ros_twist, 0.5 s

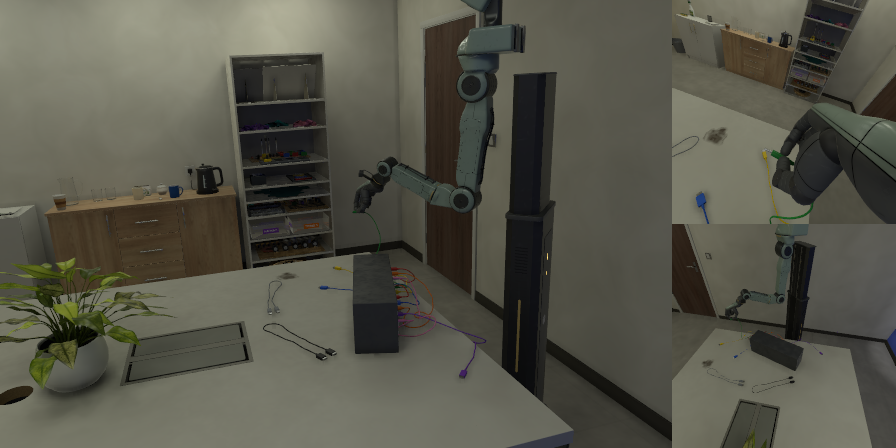R 597 -24 1049, 24 27 -93, 72 -70 -1, 0, tips 23 42 129, 25 65 131, 8 54 75, -13 52 67. Base. Camera -472 1823 1574, 52 -81 -26, -85 -53 -5

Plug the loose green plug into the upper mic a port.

twist: {linear: {x: 0.000, y: 0.000, z: 0.000}, angular: {x: 0.00, y: 0.00, z: 0.00}}
gripper: {position: 0.000}
thumb: {thumb_x: 0.000, thumb_y: 0.000, thumb_z: 0.000}
index: {index_x: 0.000, index_y: 0.000, index_z: 0.000}
middle: {middle_x: 0.000, middle_y: 0.000, middle_z: 0.000}
ring: {ring_x: 0.000, ring_y: 0.000, ring_z: 0.000}
cmd_vel: {linear: {x: 0.000, y: 0.000}, angular: {z: 0.000}}
